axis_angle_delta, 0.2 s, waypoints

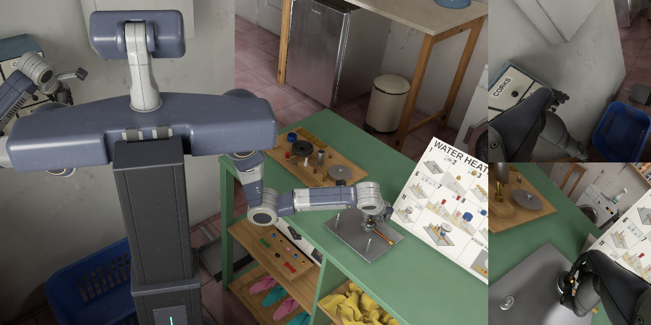R 93 -645 27, 0 1 -100, 60 -80 -1, 7, tips 18 31 106, 18 63 108, 6 43 70, -9 40 62, -21 39 56. L 402 259 339, 0 0 -100, -100 0 0, 96, tips 15 12 123, 21 -106 124, 4 -106 125, -13 -107 122, -28 -102 104. Base. Camera -824 -51 1102, 76 -15 -64, -17 -98 2

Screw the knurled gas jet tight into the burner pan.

right position: 0.0 -0.2 0.1; rotation: -0.01 -0.02 1.00 24.5; gripper: 0.1; thumb: -0.1 0.4 0.1; index: 0.0 -0.5 0.0; middle: 0.0 0.0 0.5; ring: 0.0 0.0 0.5; little: 0.0 0.0 0.4
left position: 0.0 0.0 0.0; thumb: 0.0 0.0 0.0; little: 0.0 -0.3 -0.2
base: 0.0 0.0 0.0
